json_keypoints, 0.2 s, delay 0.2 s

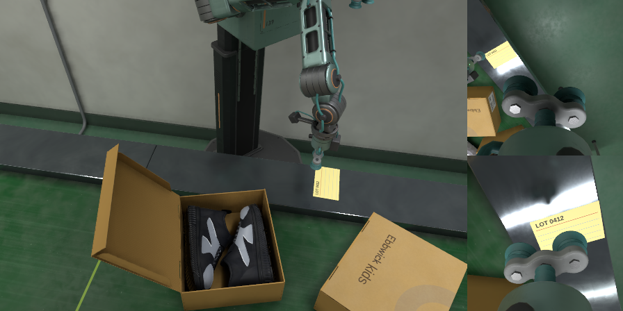R 598 -244 123, 0 0 -100, -63 78 0, 40. L 458 -28 470, 0 0 -100, 0 100 0, 40. Camera 1084 -878 937, -56 40 -72, 57 82 1
{"right": {"points": [598.1, -244.0, 243.3, 616.5, -267.5, 123.2, 578.7, -220.9, 123.3]}, "left": {"points": [457.9, -28.4, 589.9, 457.8, 1.7, 469.9, 457.8, -58.3, 469.9]}}

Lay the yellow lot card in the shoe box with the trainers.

{"right": {"points": [608.1, -201.6, 229.2, 628.9, -223.6, 109.3, 588.2, -179.5, 109.1]}, "left": {"points": [458.0, -28.4, 590.0, 458.0, 1.6, 470.1, 457.9, -58.4, 470.0]}}
